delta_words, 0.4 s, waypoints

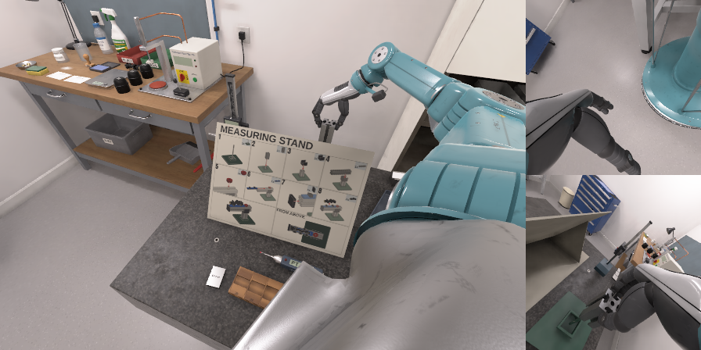R 203 405 628, 1 100 0, -93 0 36, 33, tips 15 22 124, 21 70 125, 4 70 125. L -197 893 -342, 35 88 -32, 66 -47 -59, 96, tips 15 12 123, 21 -106 124, 4 -106 125. Base. Head -48 45. Camera 1475, 0 71 71, 100 0 0

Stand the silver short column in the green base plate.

R down 75 close 15t501515497i500491498m500495499 L right 0 B500500500 E499501
